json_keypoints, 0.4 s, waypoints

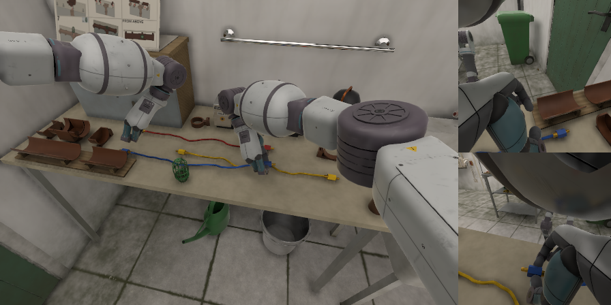R 743 33 49, 11 -50 -86, -99 -10 -7, 6, tips 22 38 133, 27 72 134, 9 56 78. L 710 506 123, 8 50 -86, 99 4 11, 20, tips 24 -30 133, 25 -86 135, 8 -54 93. Base. Head 16 43. Camera 222 23 593, 70 19 -69, 27 -96 0
{"right": {"points": [729.4, 93.0, 151.6, 755.3, 33.9, 49.6, 729.9, 31.2, 47.9], "thumb": [22.3, 38.1, 133.3], "index": [27.1, 72.2, 133.6], "middle": [9.0, 55.9, 78.0]}, "left": {"points": [700.1, 445.7, 226.1, 729.3, 506.5, 124.8, 689.8, 505.1, 120.4], "thumb": [24.2, -30.1, 132.9], "index": [25.5, -86.1, 134.7], "middle": [8.2, -54.4, 93.1]}, "base": [0.0, 0.0, 0.000], "head": [0.271, 0.756]}

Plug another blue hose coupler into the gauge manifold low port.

{"right": {"points": [720.9, 18.2, 163.1, 749.6, -38.5, 60.8, 730.0, -42.5, 59.5], "thumb": [25.8, 55.6, 125.3], "index": [29.7, 59.7, 127.6], "middle": [8.7, 55.4, 78.5]}, "left": {"points": [703.4, 405.8, 175.4, 731.9, 466.5, 73.9, 692.4, 465.3, 69.8], "thumb": [24.1, -30.2, 132.3], "index": [25.5, -86.3, 134.7], "middle": [9.0, -54.4, 92.7]}}
